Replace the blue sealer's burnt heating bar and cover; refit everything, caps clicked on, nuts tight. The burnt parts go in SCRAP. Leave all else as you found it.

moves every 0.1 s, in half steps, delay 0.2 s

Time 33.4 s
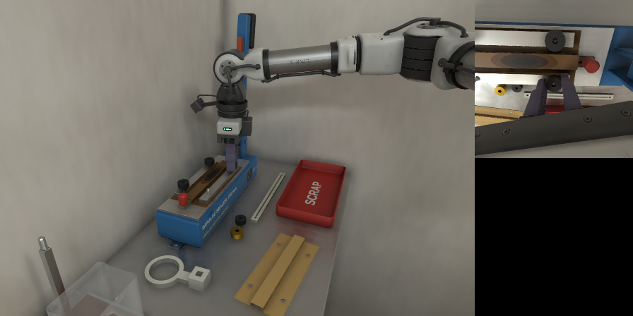C525 R497586419500600499494501600024e583517395

R499500498502378499500
R499500498502378499500
R499500498500378500500
R499500498500376500500
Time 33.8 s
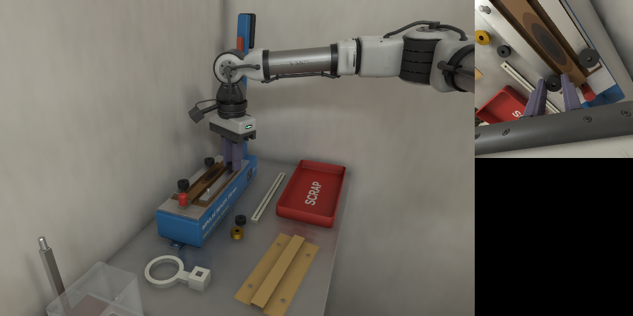C525 R497586419500600499421500562024e583518395

R500500497499376498500
R500500497499378498500
R500500497499378498500
R500500497499378498500
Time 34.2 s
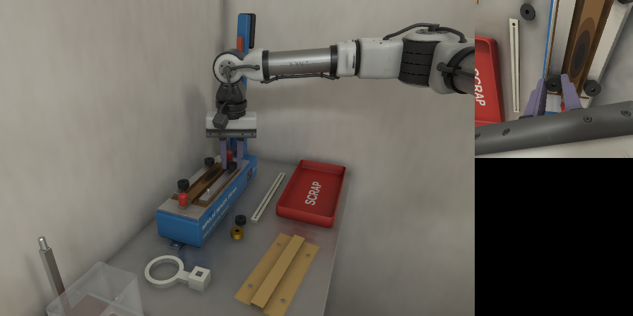C525 R497586419500600499402500481024e583519395

R500500497500384500510
R500500497500418500500
R500500497500464497500
R500500497500530497500
